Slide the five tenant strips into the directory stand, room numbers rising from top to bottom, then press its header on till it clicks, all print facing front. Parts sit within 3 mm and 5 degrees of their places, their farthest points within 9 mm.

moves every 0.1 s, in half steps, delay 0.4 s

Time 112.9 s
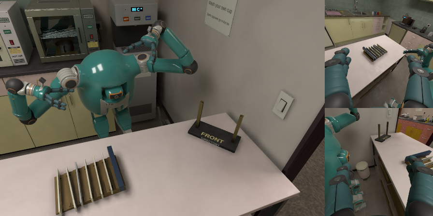C537 R386652470595531507508496400126t500425646i512574647m488574647e311703489 L477601491461534414408488537126t500575645i512426647m488426647e548640543

hold
R499494501e491490508 L499494501e503490508
R499480501499500499500e479468521 L499478504499500499500e504472524
R499462504e472446528 L497458508e504452538
R499448504497500500500e472434525 L496446507499500499500e501442541
R497440503e474428520 L496440507497500500500e497436540
R499446501499500499500e482436518 L499446504e496444538
R499456501e487446518 L500456503500500500500e494452537
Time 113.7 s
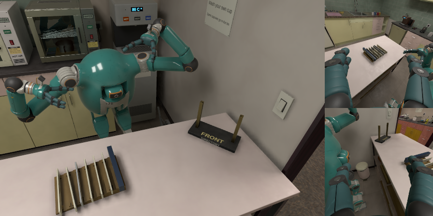C537 R386649471595530507508496400126t500425646i512574647m488574647e309700491 L477598492461533414408489537126t500575645i512426647m488426647e548637545

R500462500e489452517 L500462500e493458538
R500464500e487450516 L501462499e491460540
R501468499e486450514 L503468494e489466540
R504480496503500503500e486456517 L506484489501500501500e487478541
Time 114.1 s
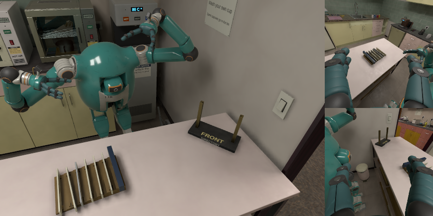C537 R385636471595529506509494401126t500425646i512574647m488574647e303684495 L476585494461532414408489538126t500575645i512426647m488426647e548623554

R504500493504500504500e490472516 L509504486504500501500e491494531
L506512489504500501500e499502513
R501506496503502500500
L500496500
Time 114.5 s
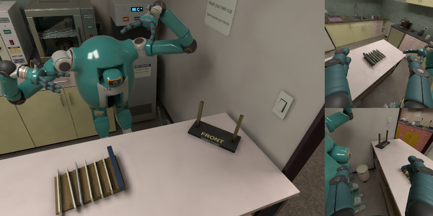C537 R386628471595529507509494401126t500425646i512574647m488574647e301673499 L476577493461532414408489538126t500575645i512426647m488426647e545614562

hold
hold
B503497494
B508492481
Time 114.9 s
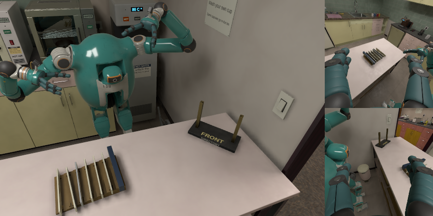C537 R386630470595530507508497400126t500425646i512574647m488574647e300670501 L477579491460534415408487538126t500575645i512426647m488426647e545614566

B514486467
B519480455
B524474444
B527471435
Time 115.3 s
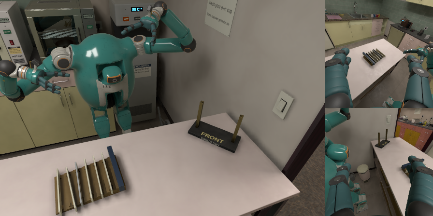C537 R385629470595530505507496400126t500425646i512574647m488574647e299670501 L476578490459534415409488539126t500575645i512426647m488426647e544614565

B529468429
B530467428
B529467429
B528469431
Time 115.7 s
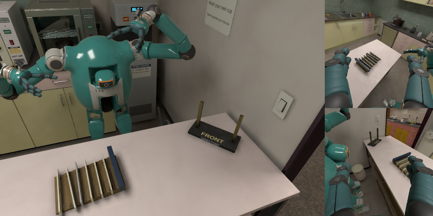C537 R367629463595530491492496400126t500425646i512574647m488574647e288670505 L460578469447534422415488552126t500575645i512426647m488426647e540614537

B525472437
B522476446
B518481457
B513487470
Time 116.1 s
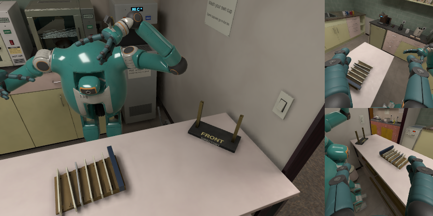C537 R339629457591530471471497404126t500425646i512574647m488574647e271670516 L431578442432534435429488569126t500575645i512426647m488426647e524614492

B507493484
hold
hold
hold
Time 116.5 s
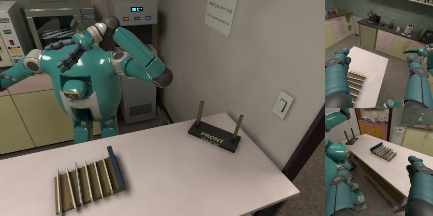C537 R318629457585530457456497410126t500425646i512574647m488574647e260670527 L407578429423534447440488579126t500575645i512426647m488426647e505614461

hold
hold
hold
hold
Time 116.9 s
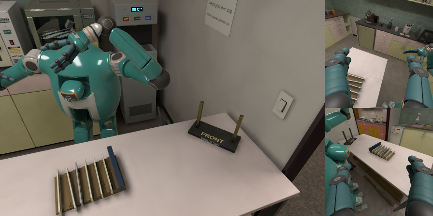C537 R317629458585530456455496411126t500425646i512574647m488574647e259670529 L405578428422534448441488580126t500575645i512426647m488426647e502613456

hold
L501508496503500500500t500492500i500509500m500509500
L506520492504498499500t500488500i500512500m500512500
L510536484511496497500t500489500i500511500m500511500
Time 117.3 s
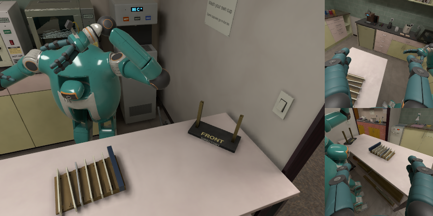C537 R316629457585530456455497411126t500425646i512574647m488574647e259670529 L405578428422534448441488580126t500575645i512426647m488426647e502614456

L514552480517494494500t500491500i500511500m500511500
L520572472525492492500t500493500i500511500m500511500
L523588466534488489500t500494500i500511500m500511500
L527598462542482486500t500494500i500511500m500511500
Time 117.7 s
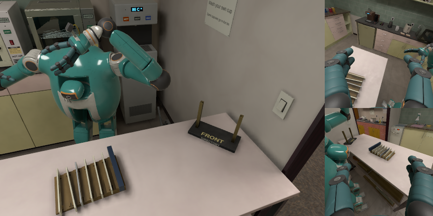C537 R316629457585530456455496411126t500425646i512574647m488574647e259670528 L406581426422536448440486579112t500566646i512436647m488436647e502615456

L527600462548478483500t500494500i500511500m500511500
L528598463550474482500t500493500i500511500m500511500
L528598463550470479500t500492500i500511500m500511500
L527598465548466478500t500491500i500512500m500512500
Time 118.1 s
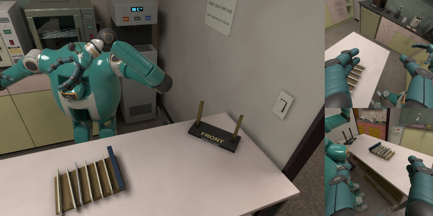C537 R317629457585530456455496411126t500425646i512574647m488574647e259670528 L410598420429552452433474570090t500557646i512449647m488449647e505620458

L526596463545464475500t500491500i500512500m500512500
L527596465544462473500t500491500i500512500m500512500
L528596466540460472500t500490500i500513500m500513500
L530600465535460470500t500489500i500513500m500513500
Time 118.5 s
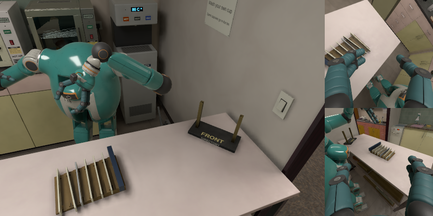C537 R317629457585530456455496411126t500425646i512574647m488574647e259670528 L417621412447577464417462542069t500548646i512462647m488462647e504621457

L530600465533460470500t500488499i500512499m500512499
L530604465528460469500t500487499i500506499m500506499
L533606465524462468500t500487500i500504500m500504500e463506477
L533604468520468472500t500488500e468510482
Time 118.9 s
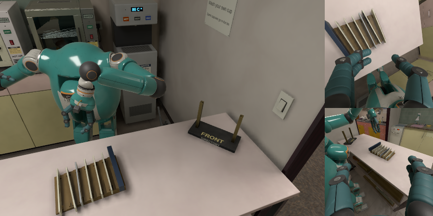C537 R316629457585530456455496411126t500425646i512574647m488574647e259670528 L424643405472594480404473504042t500537646i512477647m488477647e498622452

L533594470514474477500t500498499i500504499m500504499
L528582475509482483500t500492496i500508497m500508497
L523564480504488487500t500497499i500501499m500501499
L514544489503492492500t500493499i500503499m500503499
